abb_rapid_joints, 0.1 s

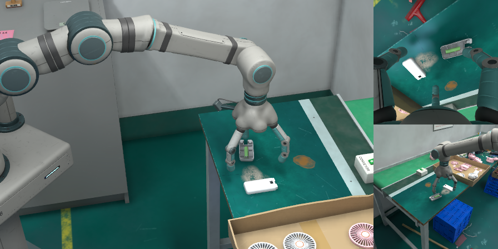R joints -53 56 9 48 0 66 -23, 522 542 60, 0 0 -100, 25 97 1, 146, tips 0 -86 179, 71 41 179, -70 40 179. Camera 1148 -644 1201, -46 64 -61, 83 56 -3
MoveAbsJ [-52.5,56.2,9.3,47.9,0.0,66.2,-23.0], vmax, fine, tool0;
g_MoveTo 146.2;
Set_thumb [0.0,-86.1,179.1];
Set_index [71.1,40.6,179.2];
Set_middle [-69.9,40.2,179.1];

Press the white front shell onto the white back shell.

MoveAbsJ [-51.0,55.9,9.5,48.2,0.1,66.0,-43.0], vmax, fine, tool0;
g_MoveTo 128.3;
Set_thumb [0.0,-78.1,179.1];
Set_index [61.1,35.6,179.2];
Set_middle [-59.9,34.2,179.0];
